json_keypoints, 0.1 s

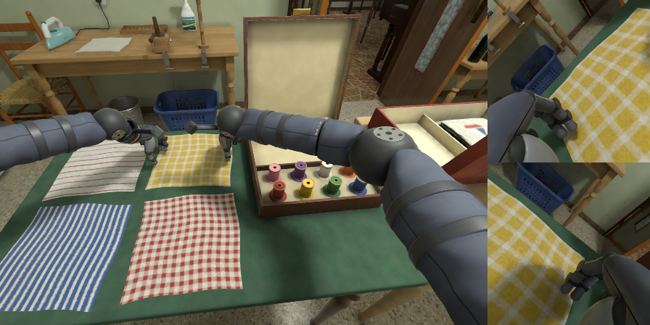R 675 76 826, 3 1 -100, 99 13 3, 45, tips 15 17 124, 24 77 125, 6 77 125, -10 40 66, -22 39 60. L 654 298 825, 3 0 -100, -99 12 -3, 46, tips 15 -16 124, 24 -77 125, 7 -77 126, -10 -40 66, -21 -39 60. Base. Head 2 45. Camera 131 3 1320, 71 2 -71, 3 -100 0
{"right": {"points": [671.2, 75.1, 945.9, 642.2, 71.4, 825.0, 707.0, 80.2, 826.9], "thumb": [15.0, 16.5, 124.2], "index": [23.7, 76.8, 125.1], "middle": [6.4, 77.0, 125.0], "ring": [-9.7, 40.1, 66.0], "little": [-21.5, 39.0, 59.5]}, "left": {"points": [650.3, 298.0, 944.7, 621.0, 301.8, 823.8, 686.3, 293.9, 825.6], "thumb": [15.4, -16.3, 124.4], "index": [24.2, -76.8, 125.1], "middle": [6.7, -77.5, 125.6], "ring": [-9.7, -40.0, 65.8], "little": [-21.3, -38.6, 60.0]}, "base": [0.0, 0.0, 0.000], "head": [0.035, 0.787]}

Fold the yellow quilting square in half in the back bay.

{"right": {"points": [670.7, 76.7, 939.2, 641.6, 73.0, 818.3, 706.6, 81.8, 820.2], "thumb": [15.0, 16.3, 124.2], "index": [23.7, 76.9, 125.1], "middle": [6.4, 76.9, 125.0], "ring": [-9.7, 40.2, 66.1], "little": [-20.7, 39.0, 59.2]}, "left": {"points": [650.5, 296.7, 939.3, 621.3, 300.5, 818.5, 686.4, 292.7, 820.3], "index": [24.2, -76.4, 125.0], "middle": [6.6, -77.9, 125.5], "ring": [-9.8, -40.3, 65.3], "little": [-21.1, -38.6, 60.1]}, "base": [-0.1, 0.0, 0.000]}
